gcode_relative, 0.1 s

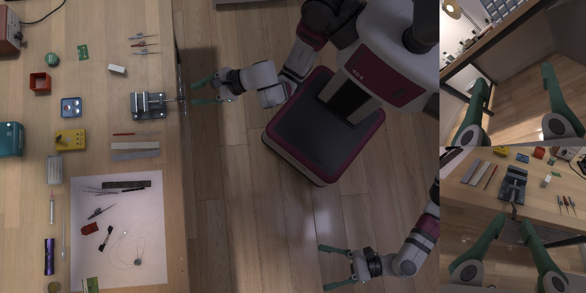R 403 -359 814, 59 -60 -54, -71 -71 0, 28. L 531 246 661, 67 -73 -9, -72 -62 -31, 100. Camera 632 -77 1822, -15 -13 -98, -65 76 0

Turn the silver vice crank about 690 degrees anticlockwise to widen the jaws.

T1 G91 G1 X2.0 Y-3.6 Z-3.7
